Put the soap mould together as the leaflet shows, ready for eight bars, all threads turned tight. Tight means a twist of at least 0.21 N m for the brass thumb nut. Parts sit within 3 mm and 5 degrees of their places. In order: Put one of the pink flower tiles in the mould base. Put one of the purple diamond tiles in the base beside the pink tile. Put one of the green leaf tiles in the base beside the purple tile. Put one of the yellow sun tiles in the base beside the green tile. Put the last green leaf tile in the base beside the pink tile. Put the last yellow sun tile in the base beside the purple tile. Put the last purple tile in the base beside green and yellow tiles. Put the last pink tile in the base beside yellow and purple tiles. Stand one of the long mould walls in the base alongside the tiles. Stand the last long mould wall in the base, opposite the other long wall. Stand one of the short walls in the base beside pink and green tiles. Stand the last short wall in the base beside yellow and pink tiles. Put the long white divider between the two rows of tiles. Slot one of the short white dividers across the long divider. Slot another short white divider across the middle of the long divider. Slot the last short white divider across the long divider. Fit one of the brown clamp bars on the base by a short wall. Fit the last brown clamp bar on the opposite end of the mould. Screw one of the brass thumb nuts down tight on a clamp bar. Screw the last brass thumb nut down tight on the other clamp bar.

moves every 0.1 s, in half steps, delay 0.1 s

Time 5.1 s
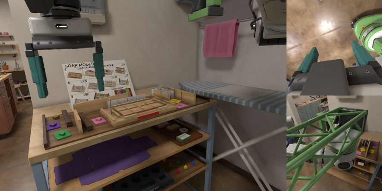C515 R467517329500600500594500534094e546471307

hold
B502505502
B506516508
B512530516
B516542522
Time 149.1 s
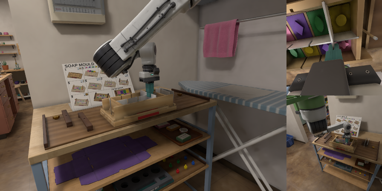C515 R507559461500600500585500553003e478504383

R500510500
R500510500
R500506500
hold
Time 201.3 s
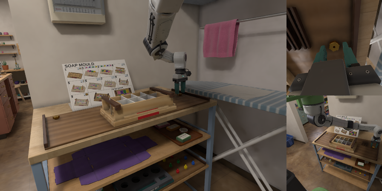C515 R559573526500600501582500557045e516492459

R498520501
R501510502
R500504500
hold
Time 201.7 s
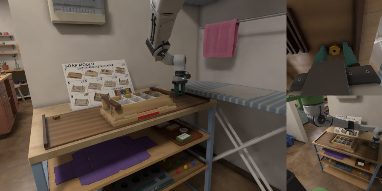C515 R559576526499600500583501556045e518492459

R500500500502500499470
hold
hold
R500498500
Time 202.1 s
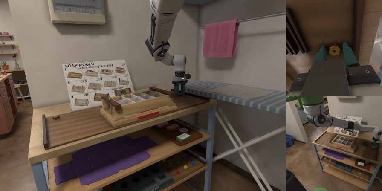C515 R559576526500600501583500556038e518493458

hold
hold
hold
hold
R489480485500488500500
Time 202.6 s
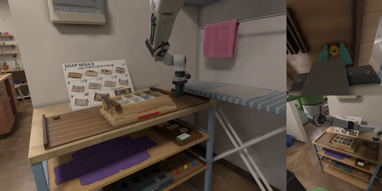C515 R559576526500600501583500556030e518493458

R477462469500472500500
R460450446499454498500e403514472
R450446429497440499500
R437440415498426501500
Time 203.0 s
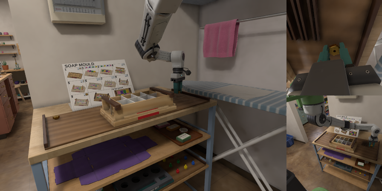C515 R551567517500600501562499578030e500496452

R429434403498416501500
R424428396498410501500e403534419
R420426394497408499500e411528418
R422432397497410499500e418512421
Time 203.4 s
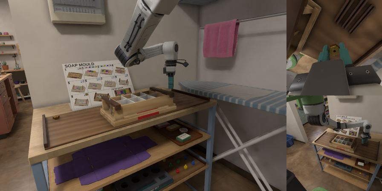C515 R536553496500600501505499600030e479503436

R425438400498414501500e422498426
R441450419496428502500e438490443
R461466445496450502500e463496462
R479482470498472501500
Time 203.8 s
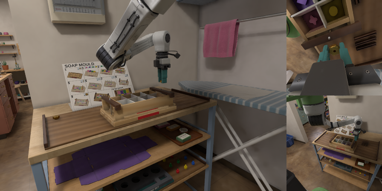C515 R524542480499600500456499590030e466502423

R491490484
R495494494
hold
hold
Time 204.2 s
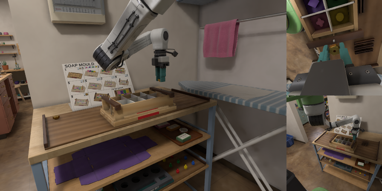C515 R522541477499600500451500587030e465503421

R500502500
R500512500
R499526498499498498500
R499534498
R500536500500500500500
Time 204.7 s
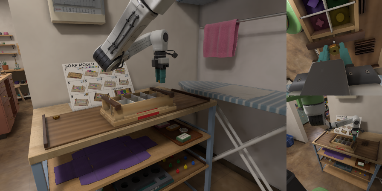C515 R522545477500600500451500587030e466505419

R502528499
R500520500
R498512501e499500498
R500510500e497498499
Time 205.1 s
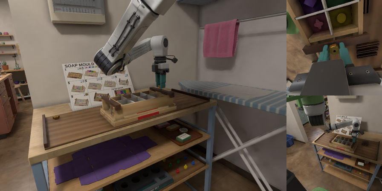C515 R522550477500600500451500587030e467507418

hold
hold
hold
R500500500500532500500
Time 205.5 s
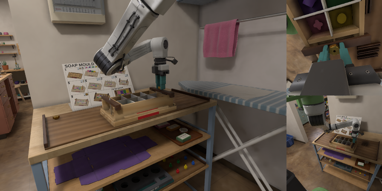C515 R522551477500600500451500587029e467507418

R500500500500568500500
R500500500500596500500e473456519
R500500500500608500500
R500500500500614500500e473448523
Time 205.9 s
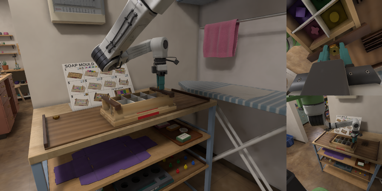C515 R522551477500600500500500600029e462499421

R500500500500616500500
R500500500500616500500
R500500500500616500500e484452523
R499500498500616500500
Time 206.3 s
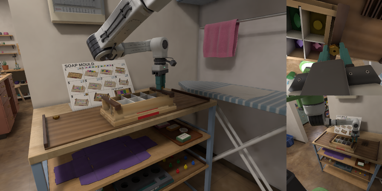C515 R522551478500600500574500567029e458489425

R499500498500616500500e488452521
R499500498501616502500
R499500498501616502500
R499500498500616500500e495458518
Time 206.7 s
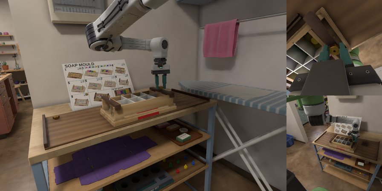C515 R522552478500600500600500490029e456481429

R499500498498616501500
R497500499501616502500
R497500499501614502500e499464516
R497500499501616502500
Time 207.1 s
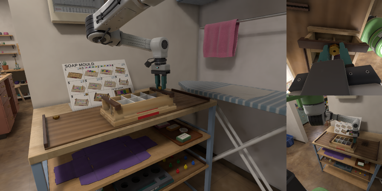C515 R523552478501600500560500420029e456473433

R497500499501616502500
R497500499501616502500e503466516
R497500499501616502500
R496500500501616502500
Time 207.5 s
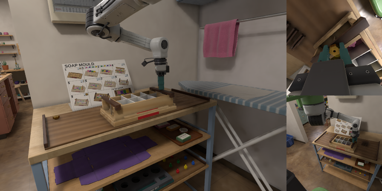C515 R523552477501600500481500402029e456466436

R496500502501616502500e505468515
R496500502501616502500
R496500502501616502500
R496500502503616501500e504478509
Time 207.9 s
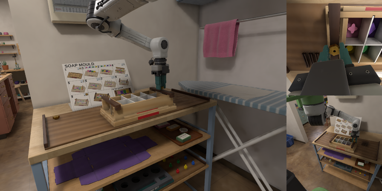C515 R523552477500600499414500448029e457461439

R498500501502614499510
R498500501500602500500e504478509
R498500501500584500500
R501500502500552500500
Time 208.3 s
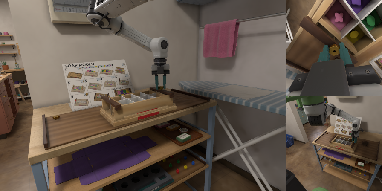C515 R522552477500600499403500522036e458456441

R501498502502514499500
R500498500502470499500
R499498498500434500500e498506496
R502500499500406500500
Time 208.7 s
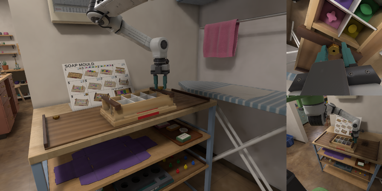C515 R522552477500600500402500522039e457457440

R503500501500390500500
R500500500500382500500e495526489
R500500500500380500500
R499500498500380500500e494524487
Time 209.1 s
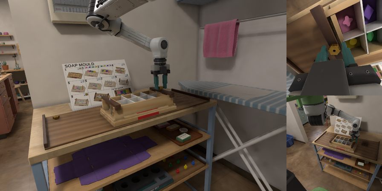C515 R522552478500600500416500446039e456462438

R500500500500380500500
R500498500500380500500e497526488
R500500500500380500500
R500500500500382500500e499528487
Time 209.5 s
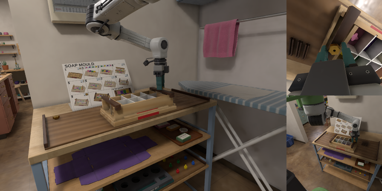C515 R522552478500600500486500401039e455468435

R502500499500382500500
R500498500500380500500
R500500500500380500500e500534485
R500500500498380501500
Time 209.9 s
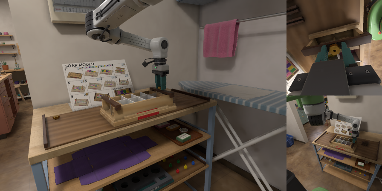C515 R522552478500600501566500425039e455475432

R502500499500382500500
R501500497500382500500e505540482
R499500498500380500500
R500498500500380500500e510540482
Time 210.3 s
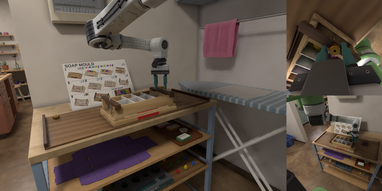C515 R522552477500600500600500500039e456483428

R500500500500380500500
R500500500500382500500e513544481
R500500500500382500500
R500498500500380500500e518546481
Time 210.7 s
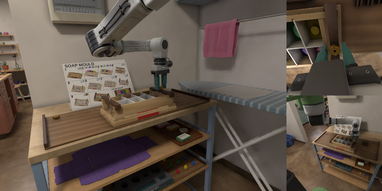C515 R522552478500600500565500576039e459493424

R502500499500380500500
R500500500500380500500e525548478
R500500500500384500477
R500500500500396500500
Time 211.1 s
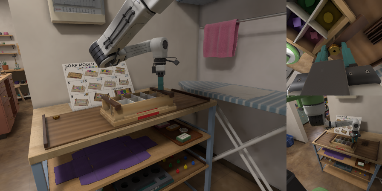C515 R522552478500600500484500599039e464503419

R502500499500414500500e525536486
R502498499501448502500
R500498500
hold
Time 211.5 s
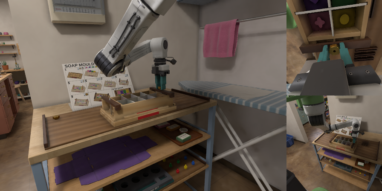C515 R522552477500600500438500578030e468508417

R500498500500500500500
hold
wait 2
R500498500500534500500
R500498500500570500500e478468515
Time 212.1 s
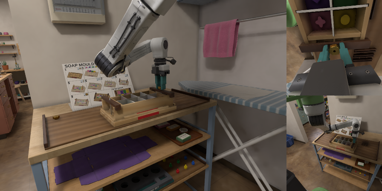C515 R522552477500600500444500583030e467508417

R500498500500596500500
R500498500500610500500e471450522
R500498500500618500500
R500498500500620500500e474446525
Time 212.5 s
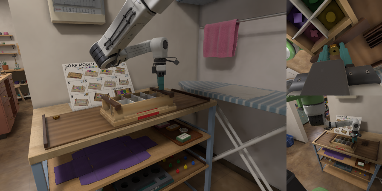C515 R522552477500600500517500599030e461498421

R500498500500620500500
R500498500500620500500e482448524
R500498500501618502500
R500498500501618502500e486450522
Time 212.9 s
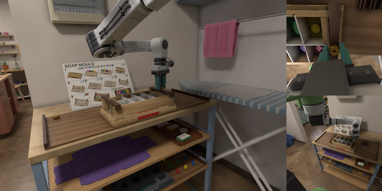C515 R522552478500600500586500552030e458488426

R499498498500620500500
R499498498500620500500e491454519
R499498498500618500500
R499498498500618500500
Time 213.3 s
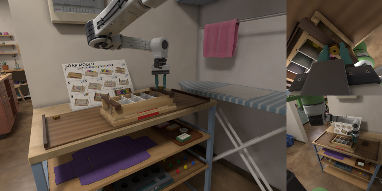C515 R522552478500600500595500469030e456479430

R499498498500620500500e498460519
R497498499500620500500
R497498499501620502500
R497498499501618502500e501462517
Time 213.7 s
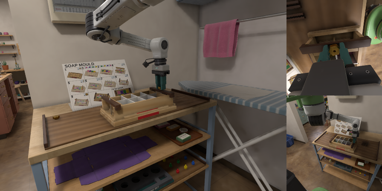C515 R523552478501600500539500408030e455471434

R497498499501618502500
R498498501501620502500
R498498501501620502500e505468515
R498498501501618502500
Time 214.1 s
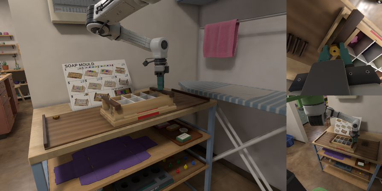C515 R522552477501600500456500410030e456464437

R498498501501618502500
R498498501500620500500e506472513
R498498501500620500500
R498498501500616500510
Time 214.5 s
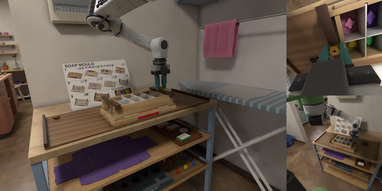C515 R522552477500600500403500475030e457459439

R498498501500604500509e504476509
R498498501500586500500
R498498501502552499500
R498498501502514499500
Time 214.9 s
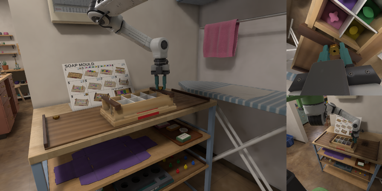C515 R522552478500600500406500534038e458456441

R500500500500470500500
R502500499500434500500
R500500500500406500500e497514495
R500500500500390500500
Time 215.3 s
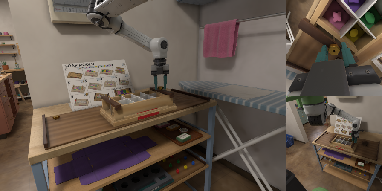C515 R522552477501600500400501495039e457458440

R500500500500382500500
R500500500500380500500e495524489
R502498499500380500500
R502498499500380500500
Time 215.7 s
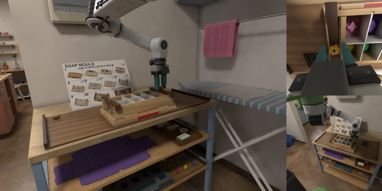C515 R522552478500600500438501421039e456463437

R501500497500382500500e498524490
R500500500500382500500
R500500500500380500500
R500500500498380501500e499532487
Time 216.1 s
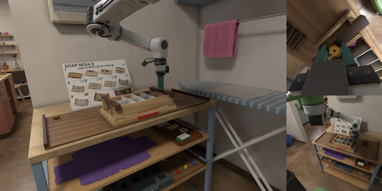C515 R522552477500600501519500402039e455469434

R500498500500380500500
R500498500500380500500
R500500500500382500500e501536484
R502500499500382500500
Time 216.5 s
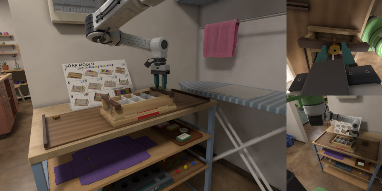C515 R522552478500600500587500451039e456477431

R500500500500380500500e506536484
R500500500500380500500
R500500500500380500500
R502500499500382500500e510546480
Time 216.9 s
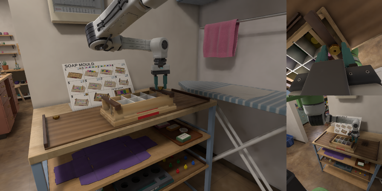C515 R522552478500600500594500534039e457485427

R500498500500382500500
R500500500500380500500e513542481
R500500500500380500500
R500500500500380500500
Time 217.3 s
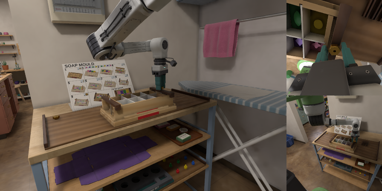C515 R522552478500600500536500593039e460495423

R500500500500382500500e523550478
R499500498500384500477
R502498499500396500500e525542482
R502498499500414500500
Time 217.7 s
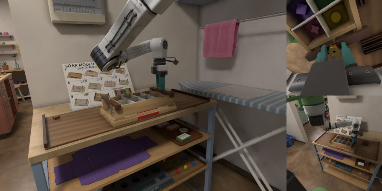C515 R522552477501600500456500590039e465505418

R500500500501448502500
hold
hold
R500500500500500500500
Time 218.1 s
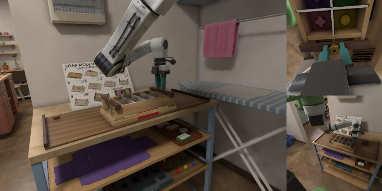C515 R522552477500600500437500577030e467508417

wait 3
R500500500500534500500
R500500500500570500500e479464516
R500500500500596500500
R500500500500610500500e471448524
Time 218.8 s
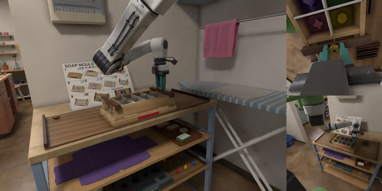C515 R522552477500600500464500593029e464503419

R500500500501618502500
R500500500501620502500
R500500500501620502500e480448524
R500500500500620500500
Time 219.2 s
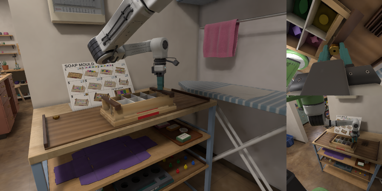C515 R522552478500600500546500589029e459492424

R500500500500620500500e484448523
R500500500500620500500
R500500500500620500500
R499500498500620500500e491456519
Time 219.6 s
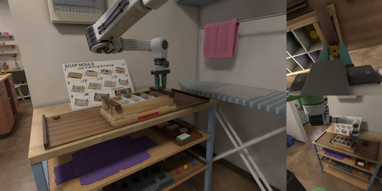C515 R522552478500600500597500523029e457483428

R499500498501620502500
R497500499501618502500
R498500501500618500500e499460518
R498500501500620500500
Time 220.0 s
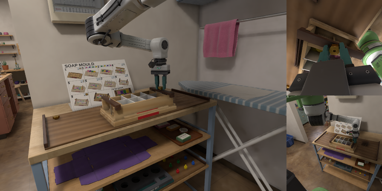C515 R522552478500600500581500441029e456474432

R498500501500620500500
R498500501501620502500e501466517
R497500499501620502500
R498500501501620502500e502468514
